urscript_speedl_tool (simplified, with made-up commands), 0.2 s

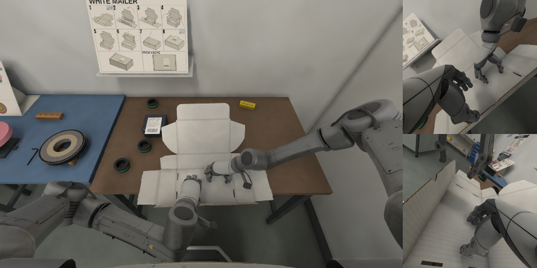R 78 761 335, 0 100 1, -97 -1 23, 60, tips 12 13 134, 25 89 136, 7 89 135, -11 89 132. L -21 672 235, 2 99 17, -10 17 -98, 59, tips 13 -13 134, 25 -88 136, 7 -89 135, -11 -89 131. Base. Head 0 52. Camera 780, 0 78 62, 100 0 0

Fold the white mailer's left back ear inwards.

right: speedl(in_tool([0.000, 0.000, 0.000, 0.00, 0.00, 0.00]), a=5)
right: rq_move(144)
right: set_thumb([0.000, 0.000, 0.000])
right: set_index([0.000, 0.000, 0.000])
right: set_middle([0.000, 0.000, 0.000])
right: set_ring([0.000, 0.000, 0.000])
left: speedl(in_tool([0.000, 0.000, 0.000, 0.00, 0.00, 0.00]), a=5)
left: rq_move(110)
left: set_thumb([0.000, 0.000, 0.000])
left: set_index([0.000, 0.000, 0.000])
left: set_middle([0.000, 0.000, 0.000])
left: set_ring([0.000, 0.000, 0.000])
set_base([0.000, 0.000, 0.00])
set_head([0.00, 0.00])
